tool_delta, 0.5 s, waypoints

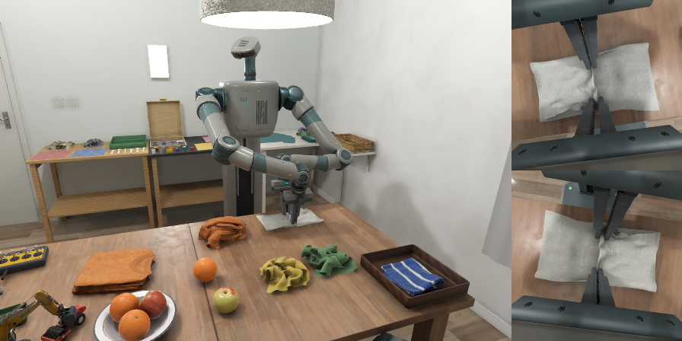R 181 693 1331, -6 98 20, 96 0 29, 2. L 154 693 1423, 6 98 -20, -96 0 -29, 10. Base. Camera 712, 0 32 95, 100 0 0

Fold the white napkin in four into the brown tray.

R507500456500500500498 L512499458500499500496 B500500500
